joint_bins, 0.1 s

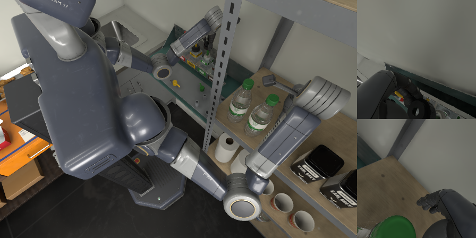R joints 63 69 -42 94 70 -99 -6, 493 -357 1230, 0 0 -100, 94 34 0, 96, tips 15 -12 123, 21 106 124, 4 106 125, -13 107 122, -28 104 102. L joints -17 55 -1 66 -38 -110 65, 605 159 1109, -1 0 -100, -44 -90 0, 39, tips 15 -17 124, 24 -71 126, 6 -70 125, -10 -43 56, -22 -42 50. Torso joints 716. Base. Camera 59 -432 1744, 23 43 -87, 82 -57 -7

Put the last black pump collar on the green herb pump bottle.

128 128 128 128 128 128 128 255 128 128 128 128 128 128 128 128 128 128 128 128 128 128 128 128 127 128 128 128 129 128 64 128 128 128 128 128 128 128 128 128 128 128 128 128 128 128 128 128 128 128
